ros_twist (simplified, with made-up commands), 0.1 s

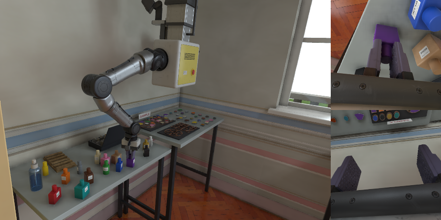R 281 -300 1442, 0 0 -100, 0 100 0, 94. L 46 373 902, 0 0 -100, 95 33 0, 17. Base. Camera -643 1210 1476, 48 -84 -26, -85 -52 7

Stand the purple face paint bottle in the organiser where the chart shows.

right_twist: {linear: {x: 0.000, y: 0.000, z: 0.000}, angular: {x: 0.00, y: 0.00, z: 0.00}}
right_gripper: {position: 0.094}
left_twist: {linear: {x: 0.045, y: 0.040, z: 0.161}, angular: {x: 0.00, y: 0.00, z: -0.09}}
left_gripper: {position: 0.000}
cmd_vel: {linear: {x: 0.000, y: 0.000}, angular: {z: 0.00}}
